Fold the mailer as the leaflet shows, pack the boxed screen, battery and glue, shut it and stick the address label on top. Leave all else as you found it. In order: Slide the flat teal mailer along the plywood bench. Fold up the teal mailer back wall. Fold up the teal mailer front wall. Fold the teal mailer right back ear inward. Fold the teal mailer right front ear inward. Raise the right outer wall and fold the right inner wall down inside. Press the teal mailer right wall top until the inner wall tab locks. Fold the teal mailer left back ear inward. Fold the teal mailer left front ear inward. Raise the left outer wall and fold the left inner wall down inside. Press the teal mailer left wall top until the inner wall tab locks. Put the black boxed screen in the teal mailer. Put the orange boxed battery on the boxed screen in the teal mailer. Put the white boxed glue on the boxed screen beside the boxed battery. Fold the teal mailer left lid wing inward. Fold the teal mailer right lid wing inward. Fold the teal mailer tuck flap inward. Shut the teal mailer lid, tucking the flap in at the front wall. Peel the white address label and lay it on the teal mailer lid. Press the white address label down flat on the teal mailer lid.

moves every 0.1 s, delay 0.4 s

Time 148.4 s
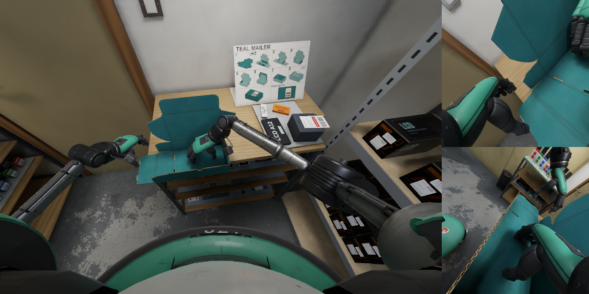C555 R481644335500600500402500482071t515503624i521589625m504589625r488591622l473593608e562582285 L418631336502599514487514402083t515502624i521404625m504404625r487404622l473406607e391579225 E500553

Rm499505501
hold
Rt501500501m498505502
Rm498506502
Ri499503500
Ri500501500 L500501502e513513496
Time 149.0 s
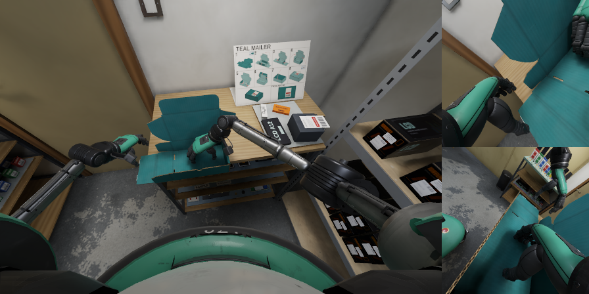C555 R482644334500600500402500482071t515503624i521590625m504589625r488591622l473593608e562582285 L418632336502599514487514402083t515502624i521404625m504404625r487404622l473406607e391579225 E500553

Ri500499500m499504501 Le525524493
Rt500506500i500496500m499501500 L501501501e530527493
Rt501512500i500493500m500499500 Le531525495
Rt501516500i500491501m500498501 Le532523498
Rt501514500i500492501 L500501502e534521500
Rt500510500i500493501m499499501 Le535520502
